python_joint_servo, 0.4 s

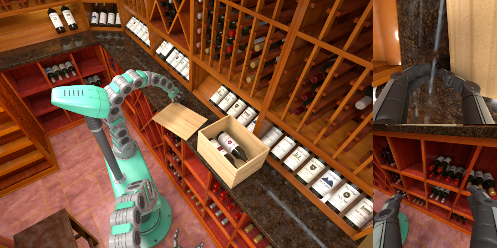R joints 98 13 10 27 27 29 -67, 197 -557 918, 79 50 -35, 56 -82 9, 126, tips 0 -75 146, 12 74 147, -12 74 147. L joints 17 0 -5 29 18 11 -14, 562 338 1069, 49 11 -86, -84 -20 -50, 12, tips 0 14 145, 12 -15 146, -12 -15 147. Camera 35 -849 2206, 30 60 -74, 90 -44 0
right.servo_j([1.703, 0.233, 0.178, 0.478, 0.465, 0.500, -1.175])
right.gripper.move(0.126)
right.move_thumb(0.000, -0.075, 0.146)
right.move_index(0.012, 0.074, 0.147)
right.move_middle(-0.012, 0.074, 0.147)
left.servo_j([0.295, -0.007, -0.082, 0.513, 0.317, 0.199, -0.239])
left.gripper.move(0.012)
left.move_thumb(0.000, 0.014, 0.145)
left.move_index(0.012, -0.015, 0.146)
left.move_middle(-0.012, -0.015, 0.147)

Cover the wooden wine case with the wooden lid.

left.servo_j([0.291, -0.026, -0.076, 0.532, 0.311, 0.195, -0.246])
left.gripper.move(0.017)
left.move_thumb(0.000, 0.019, 0.147)
left.move_middle(-0.012, -0.015, 0.146)
